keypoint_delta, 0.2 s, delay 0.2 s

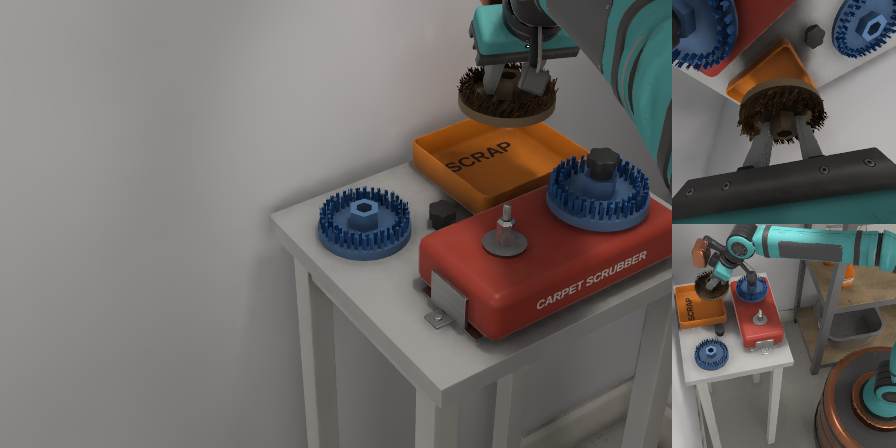R 178 582 1052, -8 87 49, -99 -1 -15, 32. Camera 753, -2 60 80, 100 3 0

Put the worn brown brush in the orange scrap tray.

R493570558521499489538500512
